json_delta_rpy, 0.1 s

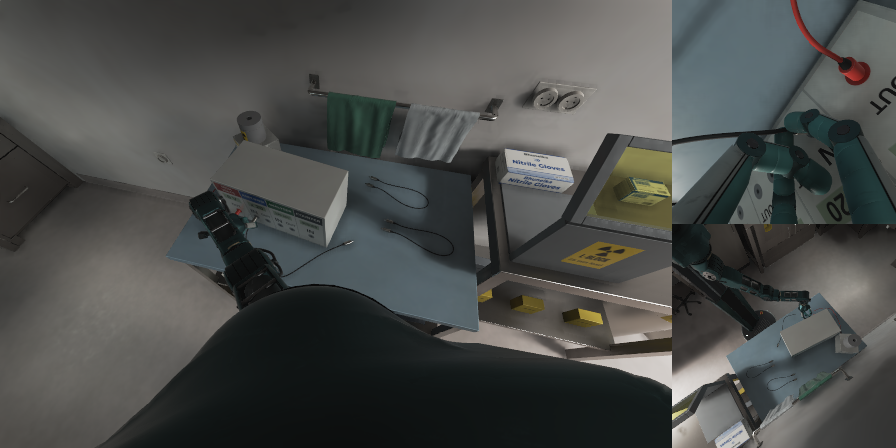R 593 183 56, 48 -33 -81, 67 -45 59, 15, tips 0 29 104, 8 5 151, -8 5 151. Base. Camera 93 -12 812, 50 -12 -86, -22 -98 0

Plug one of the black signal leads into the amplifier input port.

{"arm": {"position": {"x": 1.9, "y": -1.3, "z": 0.3}, "grip": 0.00, "thumb": {"thumb_x": 0.0, "thumb_y": 0.6, "thumb_z": 1.4}, "index": {"index_x": -2.1, "index_y": -1.1, "index_z": -0.8}, "middle": {"middle_x": 1.5, "middle_y": -1.0, "middle_z": -0.3}}}
